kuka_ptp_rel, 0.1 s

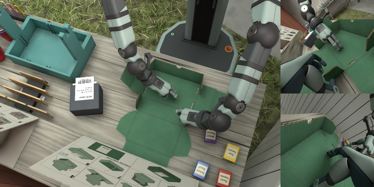R joints 104 11 30 80 -8 -23 -84, 522 -19 12, 1 4 -100, 11 99 4, 81, tips 13 -11 103, 20 90 104, 5 90 105, -8 34 56. L joints 91 10 30 35 -17 -66 -77, 600 110 49, -14 -1 -99, -4 100 -1, 27, tips 13 -12 91, 13 -66 91, 5 -37 63, -8 -34 55. Torso joints 677. Base. Camera 920 149 1111, -30 -22 -93, -36 93 -10

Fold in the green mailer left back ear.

R: GRIP(73.2)
L: PTP_REL {A1 -0.52, A2 -0.29, A3 0.32, A4 -1.15, A5 0.30, A6 -0.88, A7 -0.25}
